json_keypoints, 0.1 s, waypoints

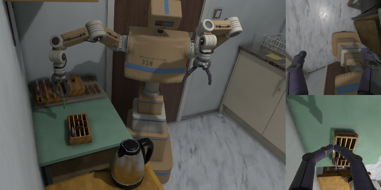R 372 -538 178, 8 6 -99, -36 93 3, 0, tips 0 -7 145, 0 6 146. L 352 209 339, 0 0 -100, 0 -100 0, 126, tips 0 75 146, 0 -74 147. Base. Camera 1469 -153 937, -84 5 -54, 0 99 10
{"right": {"points": [362.4, -545.3, 297.8, 375.7, -547.4, 178.1, 368.5, -528.7, 178.7], "thumb": [0.0, -6.5, 145.5], "index": [0.0, 6.5, 146.4]}, "left": {"points": [352.3, 208.8, 458.6, 352.1, 135.9, 338.5, 352.1, 282.0, 338.7], "thumb": [0.0, 74.6, 146.0], "index": [0.0, -74.0, 146.6]}, "base": [0.0, 0.0, 0.000]}

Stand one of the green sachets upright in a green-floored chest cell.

{"right": {"points": [388.6, -527.1, 297.6, 400.0, -530.8, 177.8, 392.5, -512.2, 178.2], "thumb": [0.0, 15.4, 133.0], "index": [0.0, -24.9, 125.8]}, "left": {"points": [352.1, 209.3, 458.6, 352.0, 136.2, 338.6, 352.0, 282.3, 338.6]}, "base": [-0.1, -0.1, 0.000]}
